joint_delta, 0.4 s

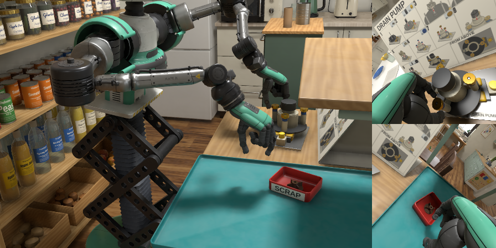R joints 91 78 -86 111 66 -57 37, 533 -328 103, 1 -1 -100, 100 5 0, 24, tips 15 19 125, 15 75 125, 6 43 74, -10 40 66, -21 39 59. L joints 117 20 -115 102 68 -78 110, 528 35 94, 0 -1 -100, -91 -41 0, 17, tips 16 -24 125, 15 -69 126, 7 -43 71, -10 -40 63, -22 -39 56. Torso joints 240. Base. Camera 685 -1207 558, -33 86 -39, 94 34 -5

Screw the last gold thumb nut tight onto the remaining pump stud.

Rt500500500i500500500m500500500r500500500l500500500 L504501504500504497496505t499505500i500496500m499499503r500500503l501500504 B500500500
